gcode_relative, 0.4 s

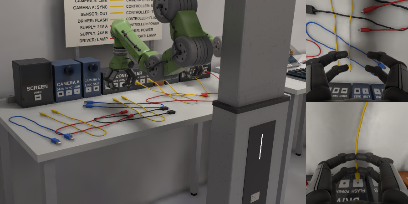R 554 -330 34, 1 0 -100, 5 100 0, 0, tips 19 -8 131, 18 4 131, -18 8 130, -18 -9 131. L 427 194 85, 0 0 -100, 0 100 0, 40, tips 18 28 130, 18 -27 130, -18 -27 130, -18 27 130. Base. Camera -963 1061 551, 76 -57 -30, -59 -80 2

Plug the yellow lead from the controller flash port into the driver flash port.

T1 G91 G1 X9.6 Y-0.5 Z-0.5 A-0.1 B-0.3 C0.0 S0.3
T2 G91 G1 X0.0 Y0.0 Z0.0 A0.0 B0.0 C0.0 S39.9
